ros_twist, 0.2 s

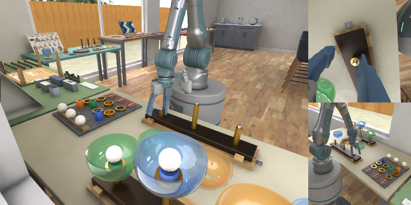R 336 158 64, 1 0 -100, -99 13 -1, 64. Base. Camera 737 805 484, -43 -79 -44, -88 47 1

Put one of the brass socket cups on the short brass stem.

twist: {linear: {x: -0.011, y: -0.001, z: 0.090}, angular: {x: 0.02, y: 0.01, z: -0.04}}
gripper: {position: 0.064}
cmd_vel: {linear: {x: 0.000, y: 0.000}, angular: {z: 0.00}}
